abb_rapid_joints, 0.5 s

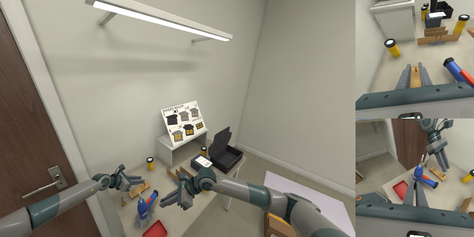R joints 38 46 -53 124 -116 56 -8, 530 -71 966, 26 69 -68, 93 -35 0, 7. L joints 63 30 -86 76 -91 27 -25, 767 34 889, 40 -66 -63, -86 -51 0, 26. Torso joints 806. Base. Camera 145 -27 1568, 88 -27 -39, -29 -96 0
T_ROB_R: MoveAbsJ [37.7,45.9,-53.3,123.7,-115.7,56.2,-8.1], vmax, fine, tool0;
T_ROB_R: g_MoveTo 7.4;
T_ROB_L: MoveAbsJ [63.3,29.7,-85.7,75.5,-90.8,26.5,-25.3], vmax, fine, tool0;
T_ROB_L: g_MoveTo 25.9;
Set_torso [806.4];
Set_base [0.0,0.0,0.0];

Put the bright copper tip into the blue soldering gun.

T_ROB_R: g_MoveTo 0.0;
T_ROB_L: MoveAbsJ [58.7,24.2,-82.8,65.7,-84.9,25.8,-36.6], vmax, fine, tool0;
T_ROB_L: g_MoveTo 21.8;
